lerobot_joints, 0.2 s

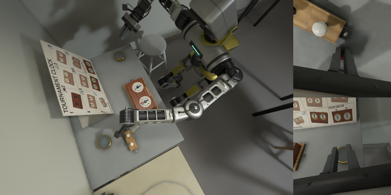R joints 111 88 -89 134 -108 61 42, 444 -297 953, 81 15 -57, 18 -98 0, 19. L joints 94 16 -89 39 -89 94 37, 612 189 814, 0 0 -100, 23 -97 0, 9. Torso joints 227. Base. Camera 595 317 1578, -17 -29 -94, -89 45 2
{"right_j1.pos": 111.2, "right_j2.pos": 88.5, "right_j3.pos": -89.1, "right_j4.pos": 133.9, "right_j5.pos": -108.2, "right_j6.pos": 61.3, "right_j7.pos": 41.8, "right_grip.pos": 18, "left_j1.pos": 94.0, "left_j2.pos": 15.8, "left_j3.pos": -89.2, "left_j4.pos": 39.2, "left_j5.pos": -89.1, "left_j6.pos": 94.3, "left_j7.pos": 36.8, "left_grip.pos": 8, "t1.pos": 226.8, "forward.pos": 0.0, "left.pos": 0.0, "turn_left.pos": 0.0}

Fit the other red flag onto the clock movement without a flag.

{"right_j1.pos": 111.2, "right_j2.pos": 88.5, "right_j3.pos": -89.1, "right_j4.pos": 133.9, "right_j5.pos": -108.2, "right_j6.pos": 61.3, "right_j7.pos": 41.8, "right_grip.pos": 18, "left_j1.pos": 94.0, "left_j2.pos": 15.9, "left_j3.pos": -89.2, "left_j4.pos": 39.3, "left_j5.pos": -89.1, "left_j6.pos": 94.3, "left_j7.pos": 36.8, "left_grip.pos": 0, "t1.pos": 226.8, "forward.pos": -0.1, "left.pos": 0.0, "turn_left.pos": 0.0}
